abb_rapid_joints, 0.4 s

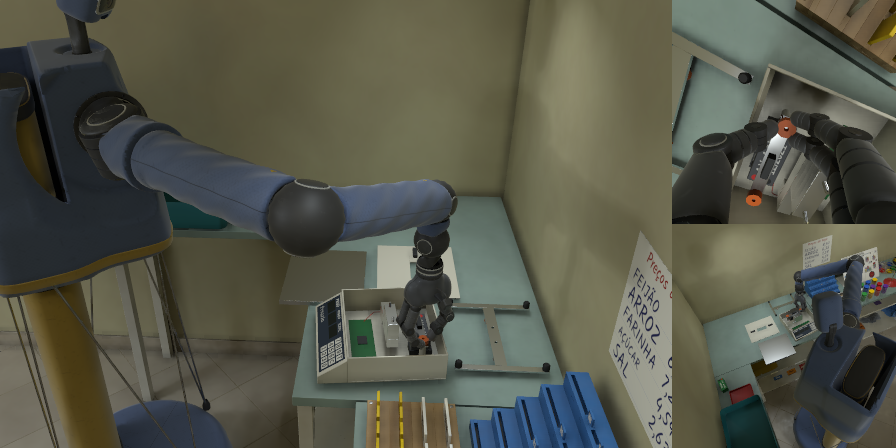R joints 106 74 -123 105 -71 -1 -54, 628 -601 86, 0 0 -100, -99 10 0, 13, tips 0 -18 176, 15 17 177, -15 17 177. Torso joints 749. Base. Camera -79 -1553 1048, 39 78 -49, 89 -45 -1
MoveAbsJ [105.9,73.7,-123.4,105.0,-71.2,-0.8,-54.0], vmax, fine, tool0;
g_MoveTo 12.8;
Set_thumb [0.0,-18.5,175.7];
Set_index [15.2,17.1,177.0];
Set_middle [-15.2,16.5,177.2];
Set_torso [748.8];
Set_base [0.0,0.0,0.0];

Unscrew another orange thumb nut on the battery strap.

MoveAbsJ [107.7,73.5,-125.8,105.4,-70.3,-0.8,-99.7], vmax, fine, tool0;
g_MoveTo 0.0;
Set_thumb [0.0,-9.6,172.2];
Set_index [15.2,12.0,175.3];
Set_middle [-15.2,10.5,175.2];
